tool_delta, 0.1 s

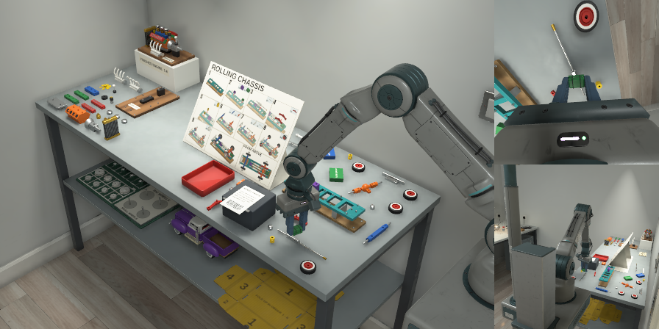R 137 1077 1249, 0 100 0, -87 0 -49, 29. Base. Camera 1134, 0 57 82, 100 0 0

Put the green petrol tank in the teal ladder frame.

R504453490500500536494 B500500500
